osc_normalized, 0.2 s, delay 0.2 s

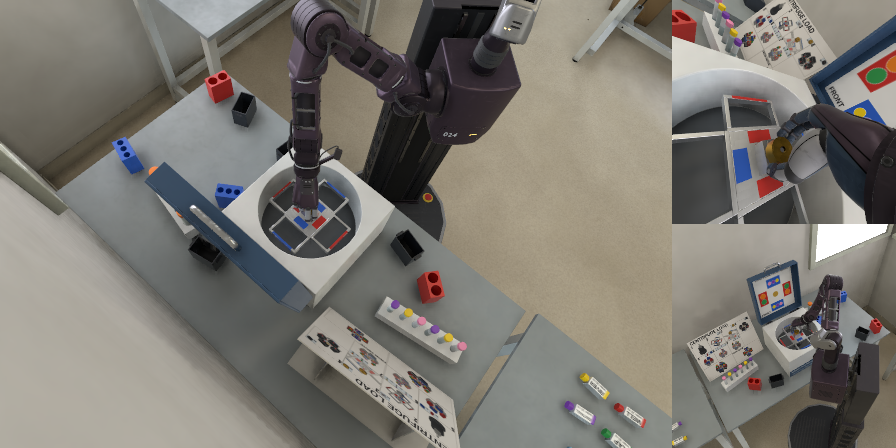R 277 -402 930, 0 0 -100, 100 -3 0, 34, tips 11 15 104, 20 63 105, 4 60 105, -8 34 48, -18 35 43. Base. Camera 734 -459 1932, -38 11 -92, 6 99 10

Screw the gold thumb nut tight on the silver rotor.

[0.001, -0.008, 0.000, -0.008, -0.001, 0.140, 0.13, 0.000, 0.000, 0.000, 0.000, 0.000, 0.000, 0.000, 0.000, 0.000, 0.000, 0.004, 0.006, 0.006, -0.009, 0.016, 0.000, 0.000, 0.000]
